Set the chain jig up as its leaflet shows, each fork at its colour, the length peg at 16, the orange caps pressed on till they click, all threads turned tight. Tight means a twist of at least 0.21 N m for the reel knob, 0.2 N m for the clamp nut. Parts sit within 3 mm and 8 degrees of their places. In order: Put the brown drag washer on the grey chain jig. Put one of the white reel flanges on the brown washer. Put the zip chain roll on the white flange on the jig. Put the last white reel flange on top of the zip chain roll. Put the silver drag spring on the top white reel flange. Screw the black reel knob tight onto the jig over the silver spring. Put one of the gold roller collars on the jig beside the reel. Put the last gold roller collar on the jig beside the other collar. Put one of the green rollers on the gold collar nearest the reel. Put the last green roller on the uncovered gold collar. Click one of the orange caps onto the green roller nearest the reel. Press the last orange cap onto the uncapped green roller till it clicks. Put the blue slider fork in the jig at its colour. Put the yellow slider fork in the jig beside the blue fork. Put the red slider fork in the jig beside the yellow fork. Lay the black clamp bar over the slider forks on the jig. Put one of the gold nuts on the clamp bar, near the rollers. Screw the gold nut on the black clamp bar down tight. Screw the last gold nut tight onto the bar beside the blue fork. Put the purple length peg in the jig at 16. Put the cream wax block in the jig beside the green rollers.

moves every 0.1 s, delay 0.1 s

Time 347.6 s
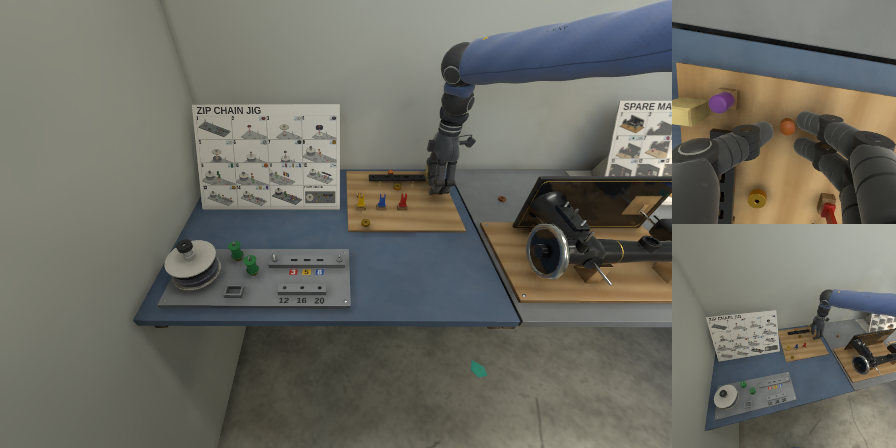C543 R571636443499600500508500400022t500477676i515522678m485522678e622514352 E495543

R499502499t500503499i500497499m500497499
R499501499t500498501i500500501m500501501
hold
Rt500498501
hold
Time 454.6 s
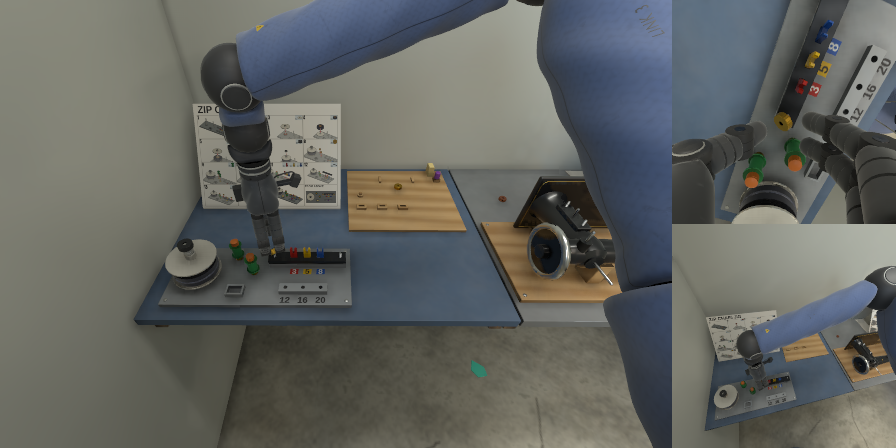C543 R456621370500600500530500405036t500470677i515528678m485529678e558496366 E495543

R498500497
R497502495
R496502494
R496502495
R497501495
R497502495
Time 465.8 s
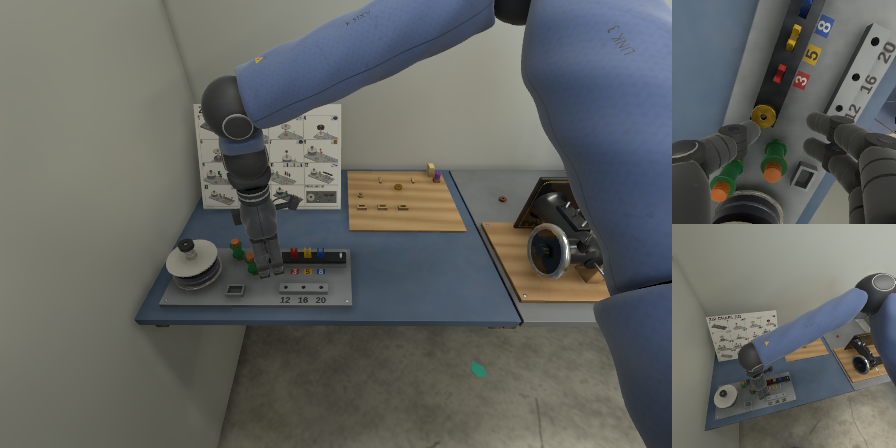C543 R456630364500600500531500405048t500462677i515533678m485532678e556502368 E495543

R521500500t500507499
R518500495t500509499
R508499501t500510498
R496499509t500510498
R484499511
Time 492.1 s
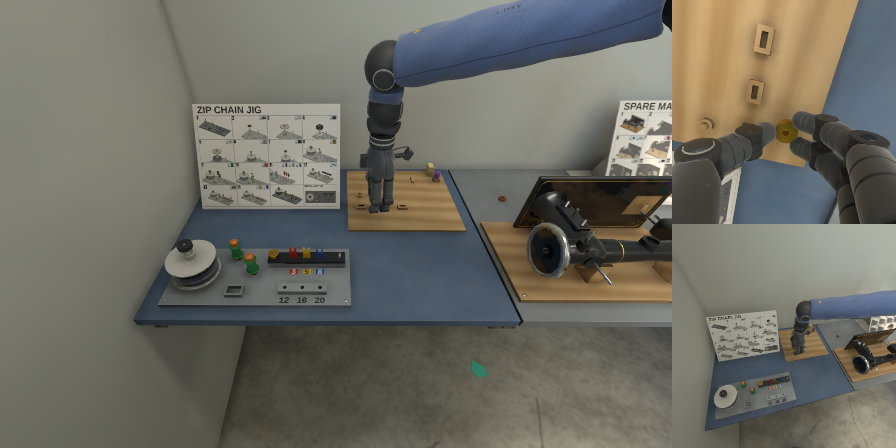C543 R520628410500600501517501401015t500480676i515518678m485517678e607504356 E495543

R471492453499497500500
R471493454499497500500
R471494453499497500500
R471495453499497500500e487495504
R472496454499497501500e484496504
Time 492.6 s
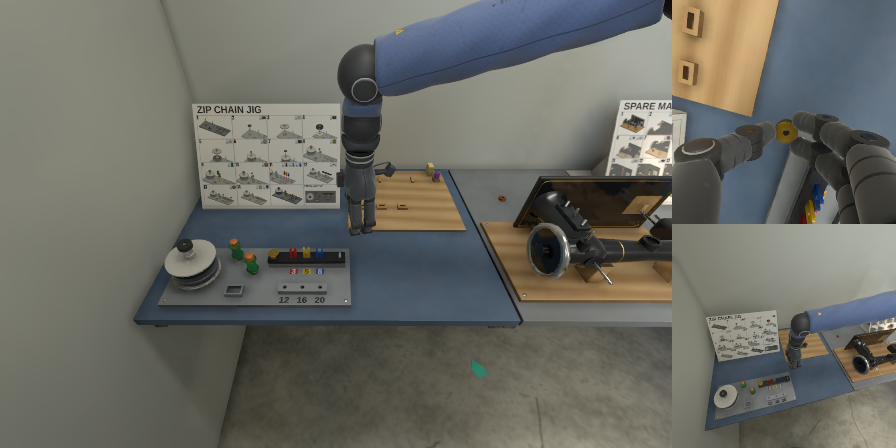C543 R505625386500600501522501402015t500480676i515518678m485517678e603500357 E495543

R475499461e485498505
R482504470499498500500
R489504482
R495502492
R498499498
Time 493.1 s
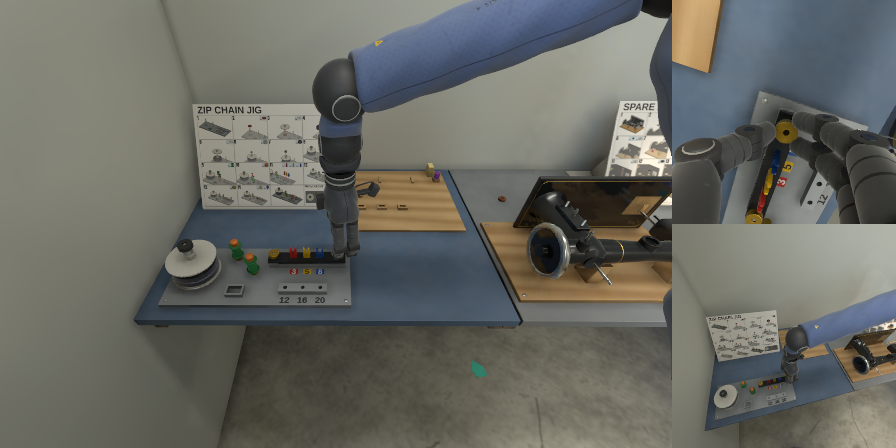C543 R496627370500600501525501403015t500480676i515518678m485517678e595498359 E495543

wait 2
R499499499
hold
R499500498501500499500
R499501498
R499502498
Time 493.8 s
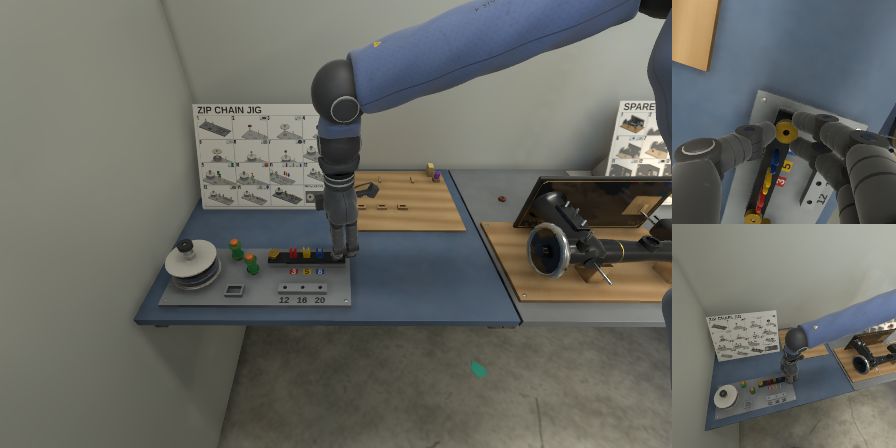C543 R496627370501600501525501403015t500480676i515518678m485517678e594498359 E495543

R500503499
R500504499
R499504499
R499504499
R499503499
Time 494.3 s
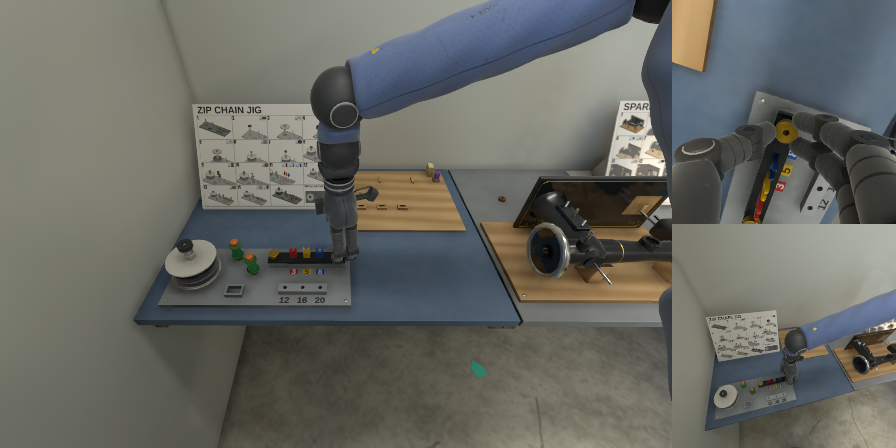C543 R496629370501600501525501403015t500480676i515518678m485517678e594500360 E495543

R499502499
hold
R499500499
R499499499
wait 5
Rt500504498i500497499m500497499
R497499499499500501500t500501500i500499500m500499500
R487499496t500499500i500501500m500501500
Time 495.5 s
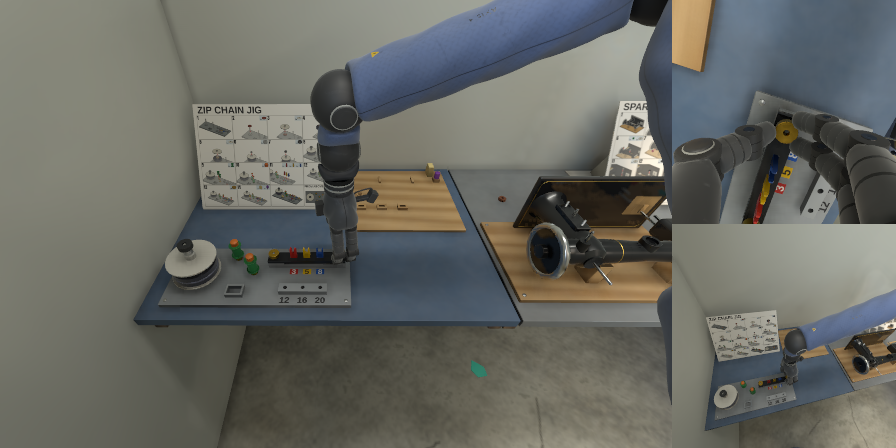C543 R496630370501600501525501403016t500480676i515518678m485518677e594501361 E495543

R480499492t500498500i500502500m500503500
R490499488t500496500i500502499m500504500
R510499488m500504500
R526499497i500502500m500503500
R529499508e529501490
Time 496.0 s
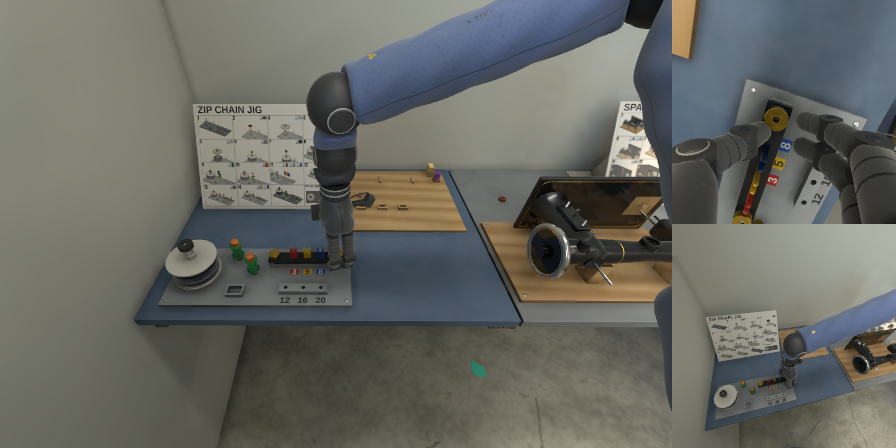C543 R495630366500600501525501403029t500470678i515522678m485521678e593501361 E495543

R519500517t500508498
R500499520t500507498
R480499514t500502499m500501500
R470498504t500499500
R471499491m500490498
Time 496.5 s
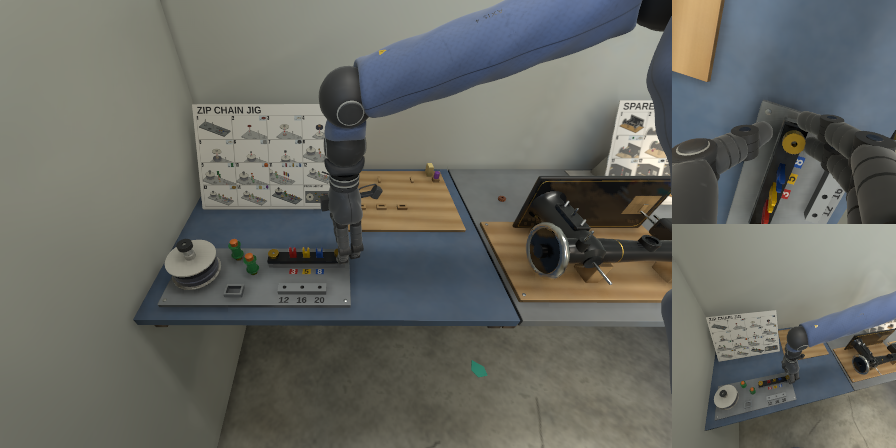C543 R497630373500600499525500403029t500476676i515523678m485533680e596502360 E495543

R480499481m500489498
R497499478i500490497m500496499e502498499
R515498483i500493498m500499500
R527498496i500498500m500502501
R528499508i500500501
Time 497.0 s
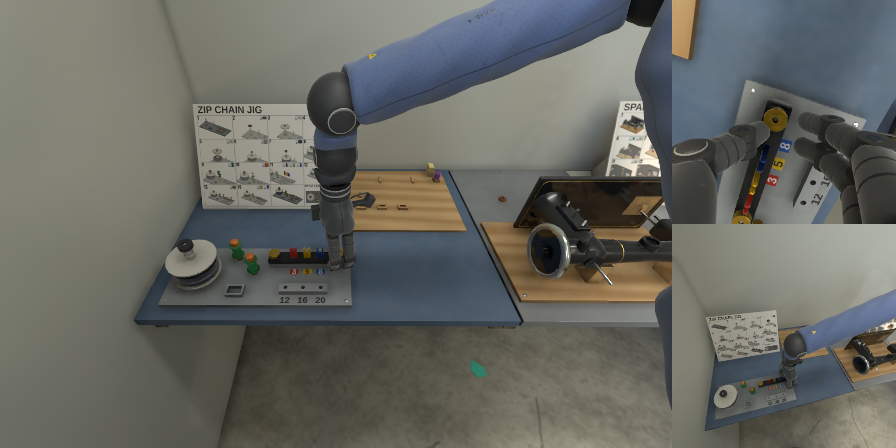C543 R495630366500600501525501403030t500470677i515523677m485522677e593501361 E495543

R518500517t500508498
R500499520t500507499i500501500
R481499514t500502500e482502508
R470499504m500497499e473499510
R471499491t500499500m500490497e476499508
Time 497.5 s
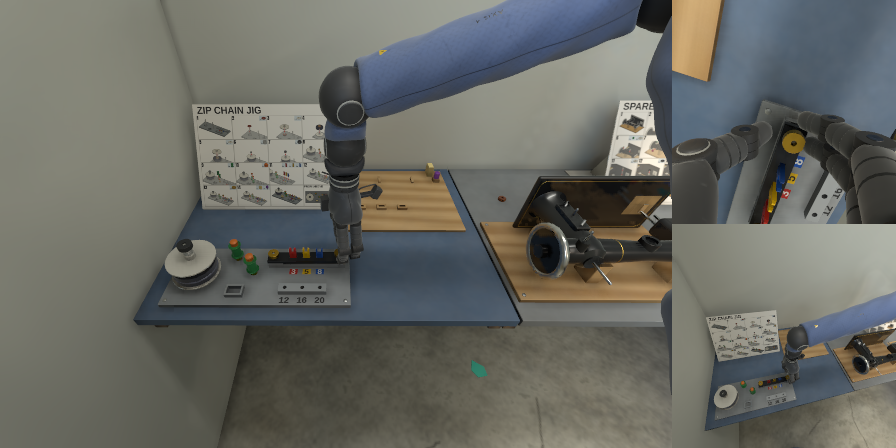C543 R497630373500600499525500403030t500476676i515524678m485533680e597502360 E495543

R480499481m500490497e486500504
R498499479i500490498m500497499e503501499
R515498483i500493498m500500501e520502495
R526498496i500498500m500501501e529504492
R528499508e528503491
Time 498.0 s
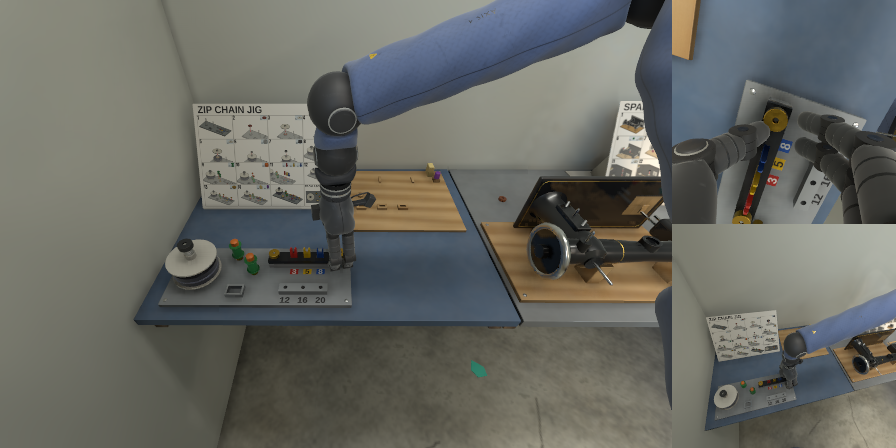C543 R495630366500600501525501403031t500470678i515523678m485523678e594501361 E495543

R518501517t500508499e516503495
R500500520t500507499i500501500
R480499514t500502500
R470498504t500499500
R471499491m500490498
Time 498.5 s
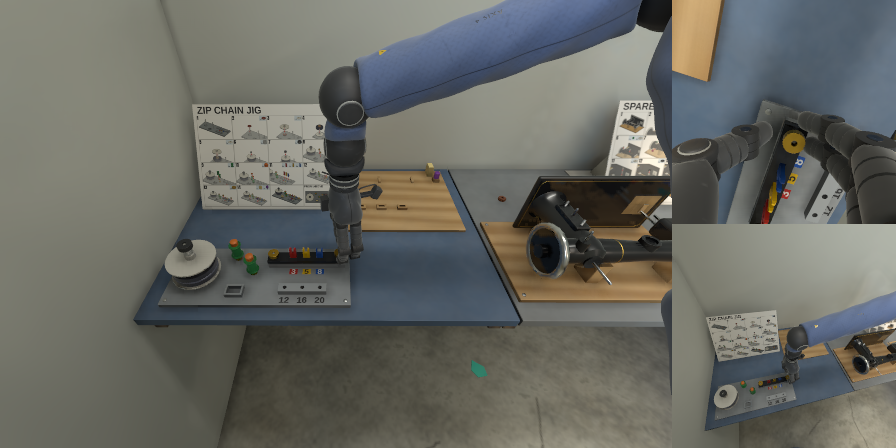C543 R496630373500600499525500403030t500476677i515524678m485533680e597502360 E495543

R480499481m500490497
R498499478i500489498m500497499
R516498483e519500494
R527498496i500498500m500501501e529500490
R527499508e527502491
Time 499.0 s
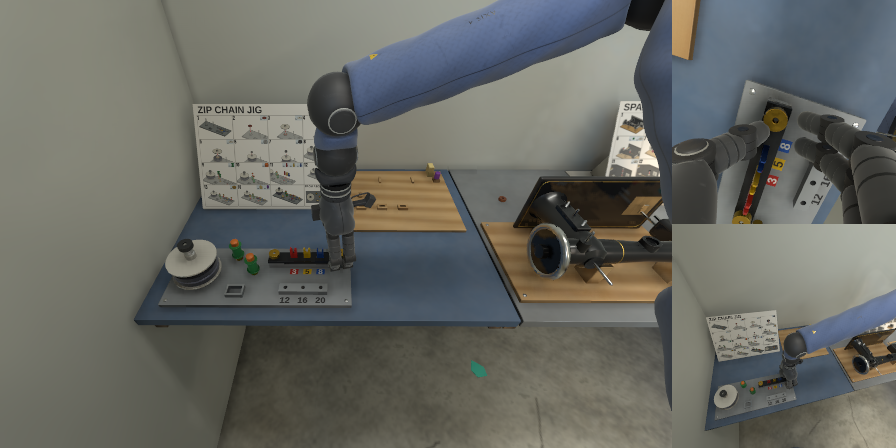C543 R495630366500600501525501403031t500469678i515523678m485523678e594502361 E495543

R517501516t500508498i500501500m500501500e516504496
R500500520t500507498e500503502
R481499515t500502500e483501507
R470498504
R471499491t500499500m500490498
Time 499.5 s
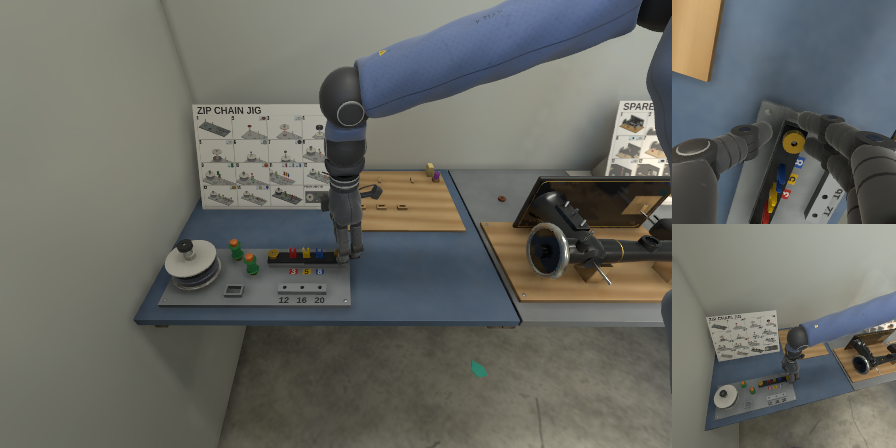C543 R497630373500600499525500403030t500476676i515524678m485533680e597502360 E495543

R480498481t500499500m500489498
R497498478i500490498m500497500
R515498483i500493498
R527499496i500498499m500501500
R528499508m500501500e528502491
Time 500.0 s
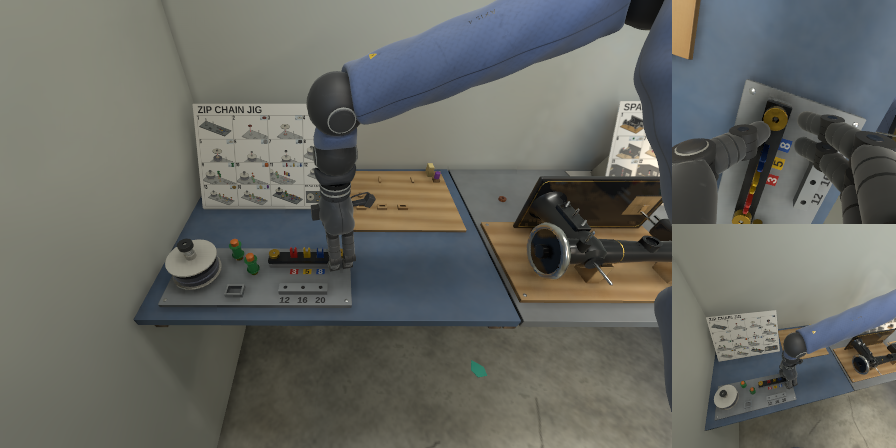C543 R495630366500600501525501403030t500470678i515523678m485523678e594502361 E495543

R517501517t500507498e515501495
R500500520t500507498
R481499514t500502500i500501501
R470498504
R471499491t500499500m500490498
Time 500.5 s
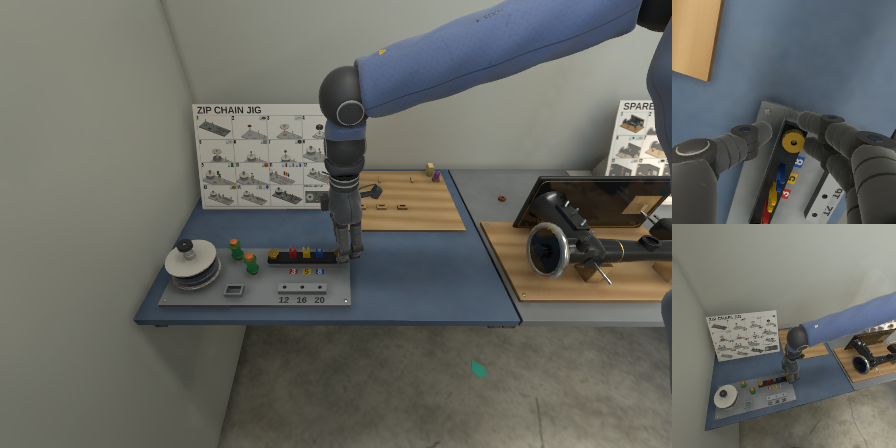C543 R496630373500600500525500403030t500476676i515524678m485533680e597502360 E495543

R480499481t500499500m500490498
R498499479i500489497m500497499
R515499483m500501500e519499494
R527498495i500498499m500501500e529500490
R528498508i500501500e528502491
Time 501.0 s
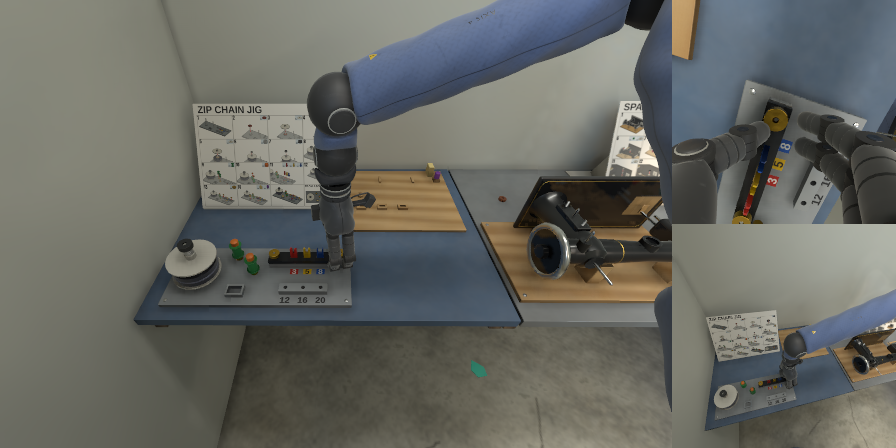C543 R495630366500600501525501403031t500470678i515523678m485523678e594502361 E495543

R517500517t500508498e517505496
R502500521t500507498e502504501
R495500514t500502500
R496499506t500500501
Rt500499501m500492499
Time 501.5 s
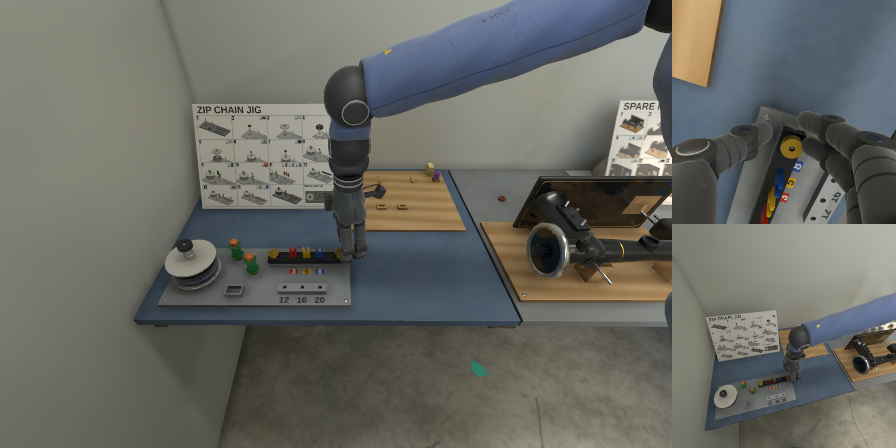C543 R500630373500600499526500403029t500476676i515524678m485531679e599502359 E495543

Rt500499500m500490498
R496499501m500488498
R484499500m500487498
R472499498m500485497
R471499490m500482496
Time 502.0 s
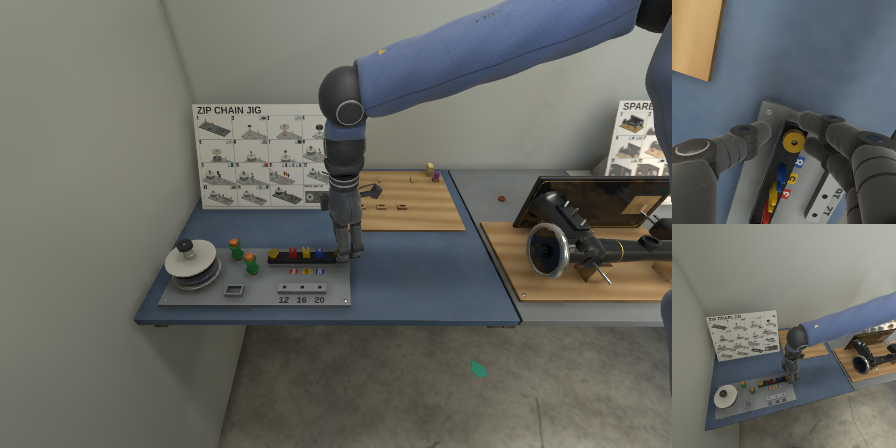C543 R496630373500600500526500403031t500475677i515524678m485532680e596502360 E495543

R480499482i500497500m500484496
R498499479i500490498m500498499e503499499
R516498483i500492499m500506501e519500494
R526498495i500498500m500508502e529501491
R527499508e528503491
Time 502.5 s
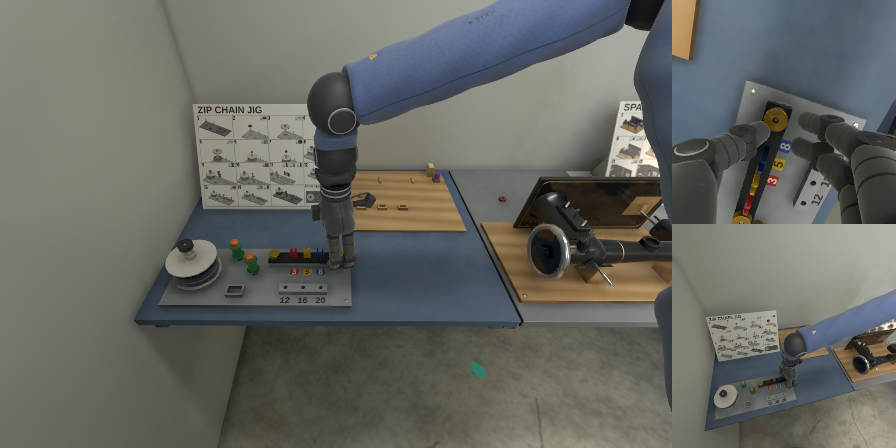C543 R495630366500600501525501403029t500470678i515522678m485520677e594502361 E495543

R517500517t500507499i500501500e516503495
R500500520t500507499i500501500
R481499514t500502500
R470499504
R471499491t500499500m500490498
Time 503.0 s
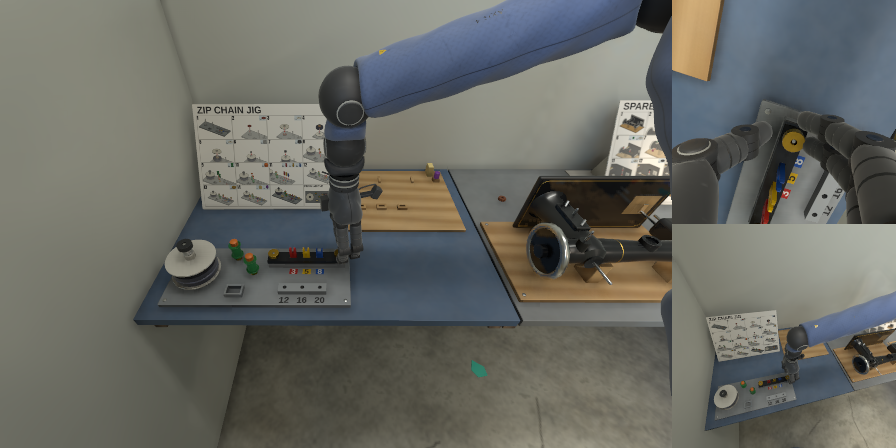C543 R496630373500600500525500403030t500476677i515523678m485533680e597502360 E495543

R480499481m500490498
R497499479i500490498m500497499e503499499
R515499483i500493498m500501500e519499494
R527498495i500498499e530501491
R528498508m500501500e529503491
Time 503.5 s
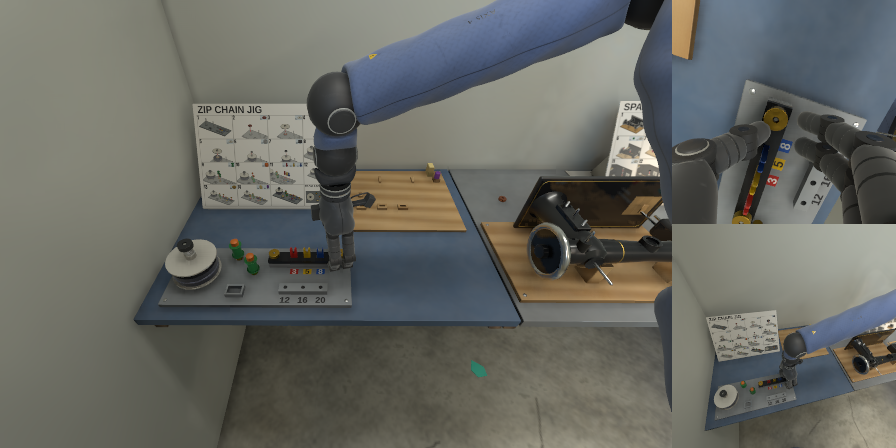C543 R495630366500600501525501403030t500470678i515523678m485523678e593502361 E495543

R517501517t500507498i500501500e517505496
R500500521t500507498e500504502
R481499514t500502499e482503508
R470498504t500500501e474501510
R471499491m500490498e476500508
